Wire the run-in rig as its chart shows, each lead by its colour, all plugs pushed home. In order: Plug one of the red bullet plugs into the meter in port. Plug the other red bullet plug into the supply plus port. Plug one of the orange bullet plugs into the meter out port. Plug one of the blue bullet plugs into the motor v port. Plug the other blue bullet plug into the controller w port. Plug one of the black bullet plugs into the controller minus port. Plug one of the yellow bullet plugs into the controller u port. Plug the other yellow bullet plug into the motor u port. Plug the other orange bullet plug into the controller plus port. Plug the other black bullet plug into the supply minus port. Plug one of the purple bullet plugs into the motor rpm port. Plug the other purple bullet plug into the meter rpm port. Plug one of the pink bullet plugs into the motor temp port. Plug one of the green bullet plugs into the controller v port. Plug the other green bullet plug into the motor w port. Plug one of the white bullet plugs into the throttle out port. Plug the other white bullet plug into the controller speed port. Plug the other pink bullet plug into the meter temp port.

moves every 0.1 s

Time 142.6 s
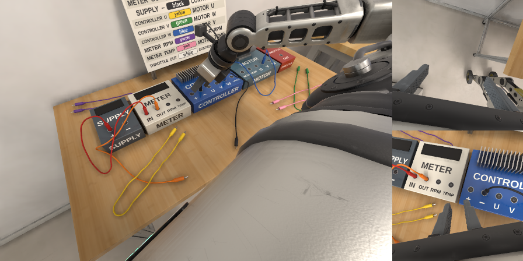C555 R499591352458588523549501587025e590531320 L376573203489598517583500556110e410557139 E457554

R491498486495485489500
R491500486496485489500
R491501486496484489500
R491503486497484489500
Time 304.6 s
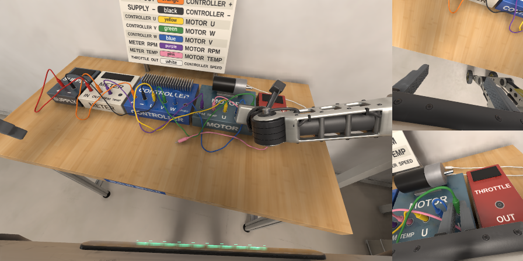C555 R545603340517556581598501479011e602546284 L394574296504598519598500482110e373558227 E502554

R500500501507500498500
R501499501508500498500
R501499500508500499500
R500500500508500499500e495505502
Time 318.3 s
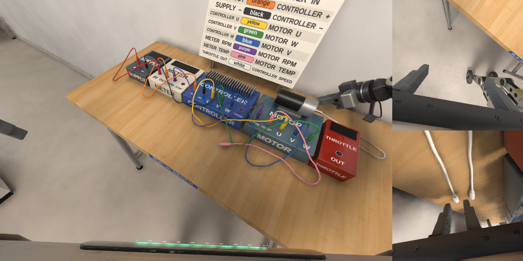C555 R618616361462577552419500441024e610560269 L394574296504598519598500482110e373558227 E502554

R492510514500501500500
R494512510
R497513505
R499510502
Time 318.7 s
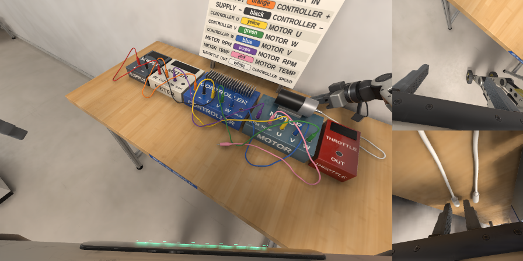C555 R615622367462577552419500441024e604561276 L394574296504598519598500482110e374558227 E502554

R499507500
R500503500
hold
hold
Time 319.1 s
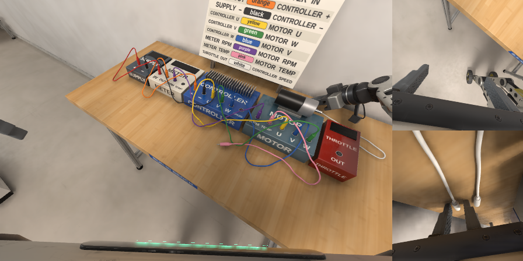C555 R615623367462577552419500441024e603561277 L394574296504598519598500482110e374558227 E502554

R500500500500500500476
hold
hold
hold
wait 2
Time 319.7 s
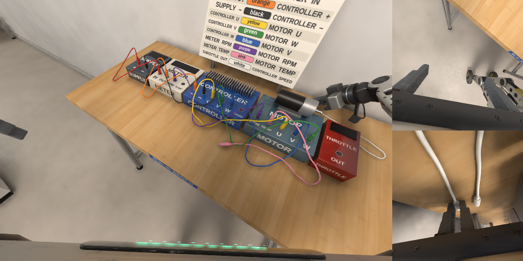C555 R615623367462577552419500441011e603561277 L394574296504598519598500482110e374558227 E502554

R500490500499499500500
R500478499498498499500
R500466499497497498500
R500459499497496498500
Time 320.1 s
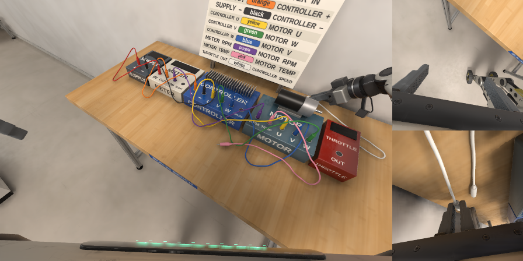C555 R615615366462578549420500440011e606558275 L394574296504598519598500482110e373558227 E502554

R500455499497496498500
R500455499496496497500
R499454497496495496500
R496456493495493495500
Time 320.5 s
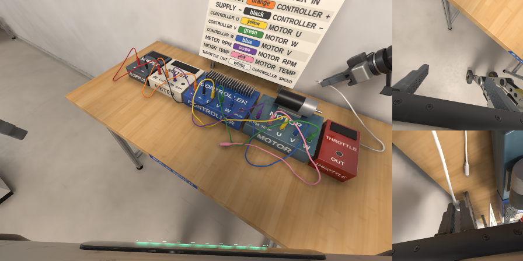C555 R615598366463582544424500435010e610550274 L394574296504598519598500482110e373558227 E502554

R493466483493491493500e509481496
R489478474491489491500e512484491
R487488469490487490500
R486493467490487490500
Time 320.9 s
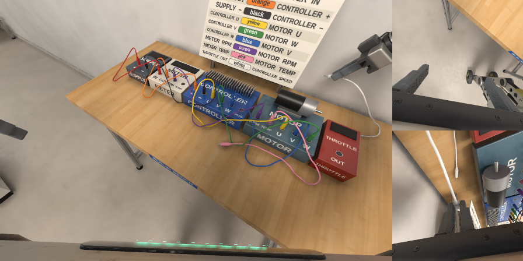C555 R610585356469591527436501424010e614543271 L394574296504598519598500482110e373558227 E502554

R486494467491487489500
R486494467491487488500
R486494468492487488500
R486494468493487488500
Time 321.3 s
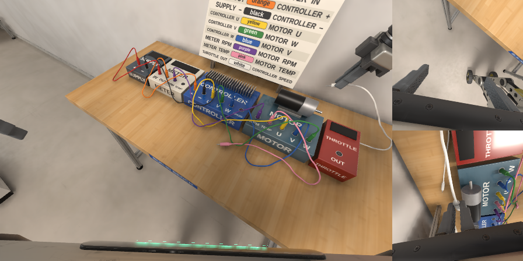C555 R604582342482598510451500413010e618541265 L394574296504598519598500482110e374558227 E502554

R487494468493487487500
R487494468494486487500
R488494469494486487500
R489494470495487487500
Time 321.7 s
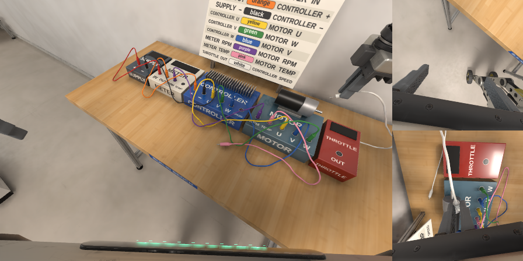C555 R599579328501600500469500405010e621539261 L394574296504598519598500482110e374558227 E502554

R491496471496487486500
R493498471497487486500
R496500472497488486500
R498502473498488486500
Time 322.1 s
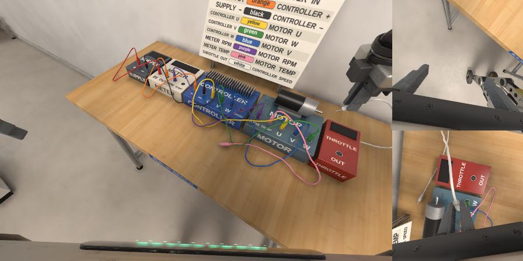C555 R596578317519598498486501401010e622538258 L394574296504598519598500482110e374558227 E502554

R500505473498487486500
R501506474499487486500
R503507475500487486500
R505508476501487486500
